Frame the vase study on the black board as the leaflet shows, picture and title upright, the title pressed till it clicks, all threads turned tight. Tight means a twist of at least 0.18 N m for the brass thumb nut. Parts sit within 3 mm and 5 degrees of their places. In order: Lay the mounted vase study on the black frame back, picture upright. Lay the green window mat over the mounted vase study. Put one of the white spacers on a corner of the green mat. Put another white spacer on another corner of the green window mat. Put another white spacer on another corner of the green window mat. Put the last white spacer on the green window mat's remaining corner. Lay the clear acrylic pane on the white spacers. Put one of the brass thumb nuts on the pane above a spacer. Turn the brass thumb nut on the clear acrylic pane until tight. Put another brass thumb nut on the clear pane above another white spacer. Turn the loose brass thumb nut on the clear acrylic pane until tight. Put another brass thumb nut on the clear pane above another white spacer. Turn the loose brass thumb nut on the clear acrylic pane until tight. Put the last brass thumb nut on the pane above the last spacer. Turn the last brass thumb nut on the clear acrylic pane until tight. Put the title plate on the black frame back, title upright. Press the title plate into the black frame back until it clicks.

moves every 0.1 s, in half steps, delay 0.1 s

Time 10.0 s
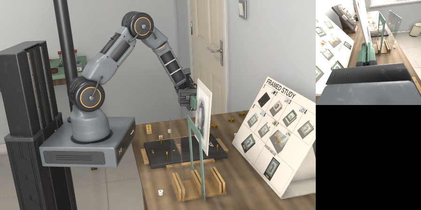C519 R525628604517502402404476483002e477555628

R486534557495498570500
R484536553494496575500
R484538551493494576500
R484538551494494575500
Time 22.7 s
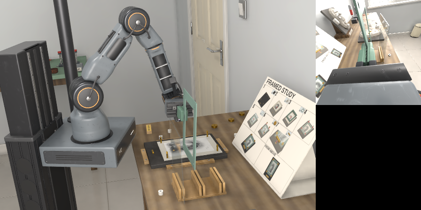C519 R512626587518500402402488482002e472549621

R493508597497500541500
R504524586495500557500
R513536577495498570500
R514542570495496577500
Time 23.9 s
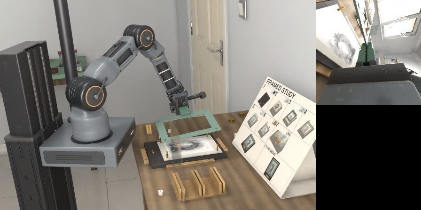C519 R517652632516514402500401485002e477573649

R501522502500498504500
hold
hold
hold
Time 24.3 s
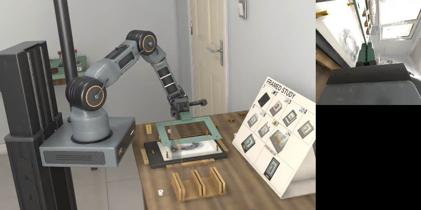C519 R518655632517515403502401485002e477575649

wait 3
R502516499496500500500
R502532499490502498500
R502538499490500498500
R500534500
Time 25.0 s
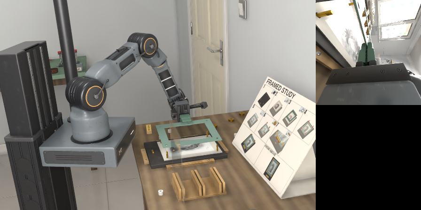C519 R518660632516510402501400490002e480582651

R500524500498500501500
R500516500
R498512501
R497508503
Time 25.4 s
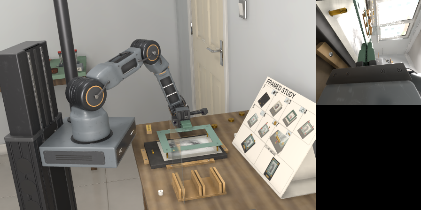C519 R518664632516509402501400491002e480586652

R499508503
R500510500
R502510499
R501506497502500499500
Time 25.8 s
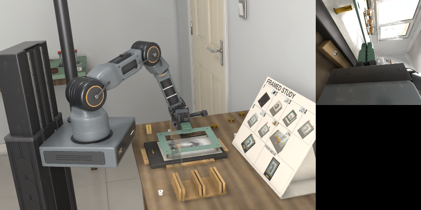C519 R518667633516509402501400491002e481588653

R500504500504500500500
R497506503505500502500
R499506503505500502500
R499506503507500501500
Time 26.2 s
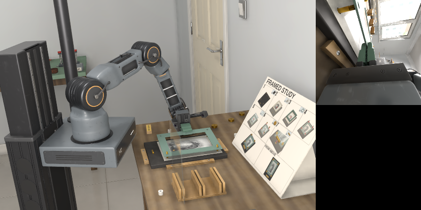C519 R518668632516511402502401489002e481588653

hold
hold
R500502504516500502510
R500506504530500504507
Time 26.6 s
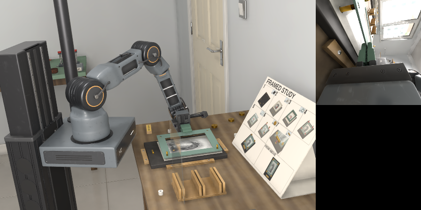C519 R518669632516517403502401483002e480585652

R501508506535500504500
R501510506530500504500
R498506505520500504500
R498502510
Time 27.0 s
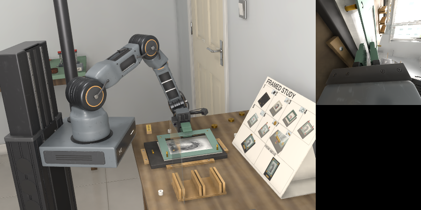C519 R518670633516536408505407464008e479578650

R498500516
R496498520
R495490524
R497484523
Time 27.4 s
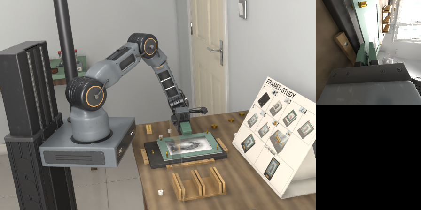C519 R517670637516538409506407463008e478578651

R498490514
R498496505
hold
hold
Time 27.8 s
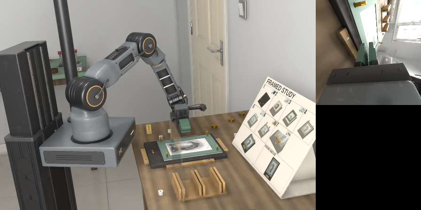C519 R516668640516538409506407463008e477578652

hold
R499482503500500500526
R497462508504500500500
R491454519516500502500
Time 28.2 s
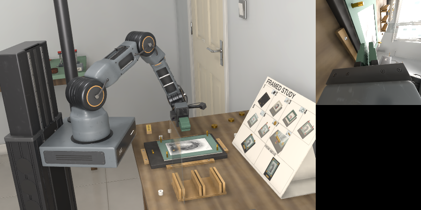C519 R516664641516539409506408461010e475574651

R485458529531500506500
R473482538552500509500
R464510547571500512500
R460522553580500512500
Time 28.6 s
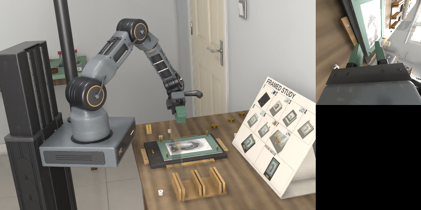C519 R511660649512571430512429430034e468559644

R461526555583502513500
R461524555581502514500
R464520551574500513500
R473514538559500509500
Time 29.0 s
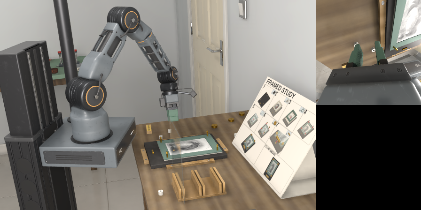C519 R501666662502599488516487402034e463548634

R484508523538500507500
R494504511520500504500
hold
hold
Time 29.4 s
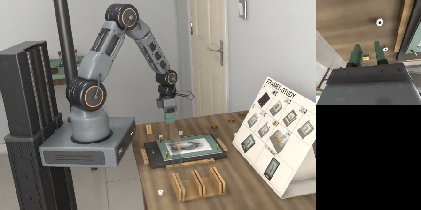C519 R500666664500600501516501401034e463547632

hold
hold
R513504490
R529510481
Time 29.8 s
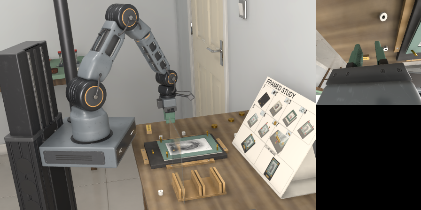C519 R501667663500600501516501401034e464547631

R544516471
R551522468
R543526474499500498500
R526526484
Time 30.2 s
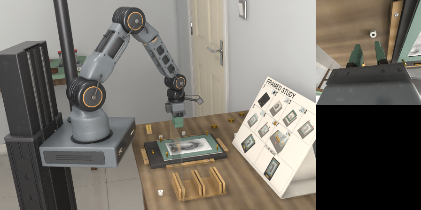C519 R511672657500600500516500401034e471551630

R510526493
R503526497
R500524500
R500522500
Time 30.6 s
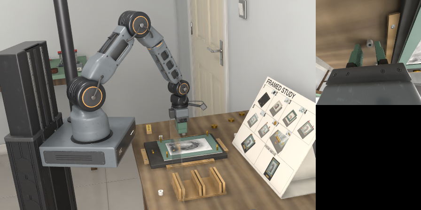C519 R512678656500600500516500401034e474555631

R500516500
R500510500
R500504500
R500502500
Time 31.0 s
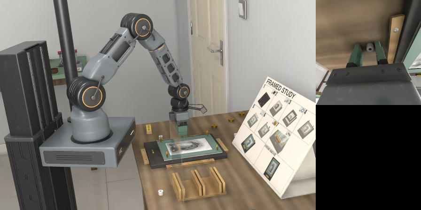C519 R512680656500600500516500401034e476557632

hold
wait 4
R500482500500502500500
R500464500500506500500
R500454500500522500500
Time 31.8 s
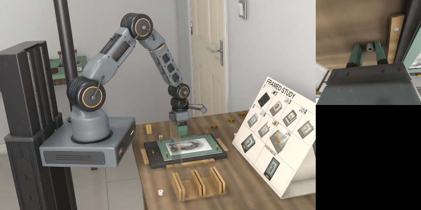C519 R512677657501600500515500401034e474554631

R502454499501540502500
R504468498501560502500
R503486497500576500500
R504494498500582500500
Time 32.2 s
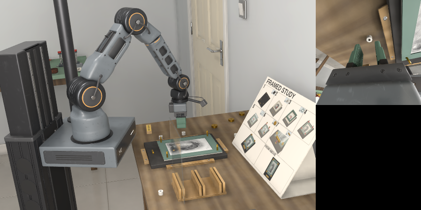C519 R513669656500600500479501402034e470550628

R504496498500584500500
R505494498500586500500
R504494498501586502500
R504496498501582502500
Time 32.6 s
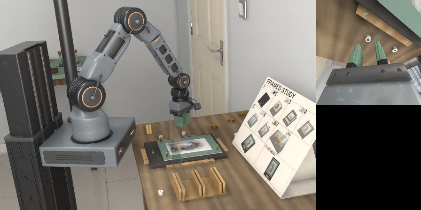C519 R513668656501600500424500435034e470550628

R504496498500574500500
R504496498500556500500
R502498499500538500500
R500498500500518500500
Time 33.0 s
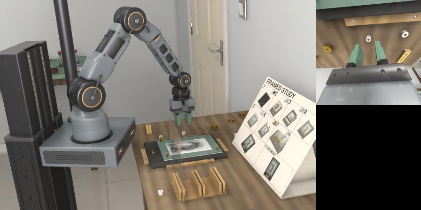C519 R514667655500600500402500479034e470550627

hold
hold
hold
hold
R499512498
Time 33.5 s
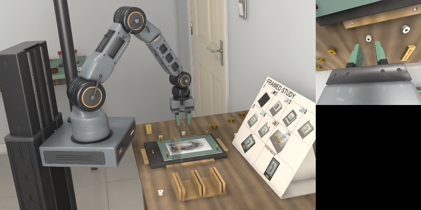C519 R514667656500600500401500484034e470550627

R499524498
R499538498
R499546498
R499544498
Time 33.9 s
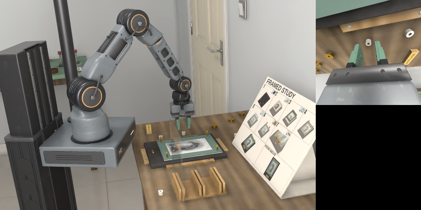C519 R514675655500600500401500483034e474554630

R500534500
R500522500
R500512500
hold
